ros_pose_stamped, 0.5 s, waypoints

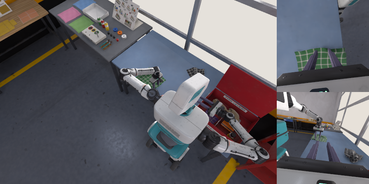R 348 -6 214, 3 98 -17, 100 -3 0, 36. L 300 427 25, 0 0 -100, -99 11 0, 46. Base. Camera -379 -138 1489, 30 39 -87, 69 -72 -8
right_pose: {position: {x: 0.3481, y: -0.0056, z: 0.2136}, orientation: {x: -0.551, y: -0.532, z: -0.461, w: 0.447}}
right_gripper: {position: 0.0357}
left_pose: {position: {x: 0.2997, y: 0.4271, z: 0.0250}, orientation: {x: 0.668, y: -0.744, z: 0.001, w: 0.000}}
left_gripper: {position: 0.0457}
base: {forward: 0.0000, left: 0.0000, turn_left: 0.000}

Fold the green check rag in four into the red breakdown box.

right_pose: {position: {x: 0.3481, y: -0.0057, z: 0.2136}, orientation: {x: -0.551, y: -0.532, z: -0.461, w: 0.447}}
left_pose: {position: {x: 0.2993, y: 0.4279, z: 0.0106}, orientation: {x: 0.658, y: -0.753, z: 0.001, w: 0.000}}
left_gripper: {position: 0.0388}
base: {forward: -0.0001, left: 0.0000, turn_left: 0.000}
